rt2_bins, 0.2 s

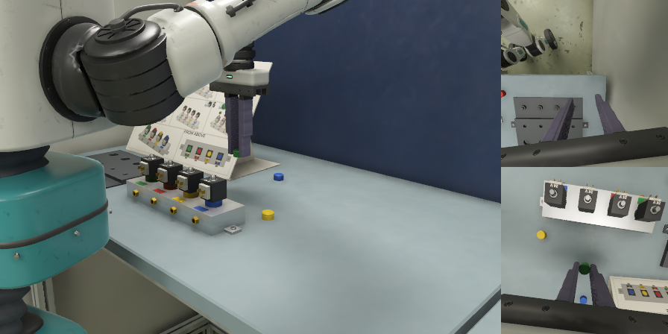R 505 -130 90, 0 -1 -100, 34 94 -1, 23. L 420 420 136, 0 0 -100, 19 98 0, 46. Base. Camera -366 -581 339, 86 42 -28, 44 -90 1

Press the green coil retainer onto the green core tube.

0 109 161 136 128 128 128 255 128 128 128 128 128 128 163 128 128 128
